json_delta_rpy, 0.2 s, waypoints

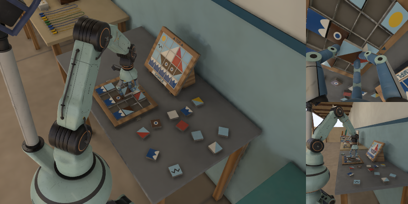R 436 121 67, 0 -2 -100, 95 -32 1, 37, tips 0 -53 146, 11 7 146, -11 7 147. Base. Camera -298 -577 1074, 54 40 -74, 60 -80 1

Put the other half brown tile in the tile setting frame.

{"arm": {"position": {"x": -13.1, "y": 49.1, "z": -3.0}, "rotation": {"roll": 0.4, "pitch": 0.3, "yaw": -0.5}, "grip": 0.16, "thumb": {"thumb_x": 0.0, "thumb_y": 7.8, "thumb_z": -0.5}, "index": {"index_x": -2.9, "index_y": -5.0, "index_z": -2.4}, "middle": {"middle_x": 2.6, "middle_y": -5.0, "middle_z": -2.2}}, "base": {"forward": 0.0, "left": 0.2, "turn_left": 0.0}}
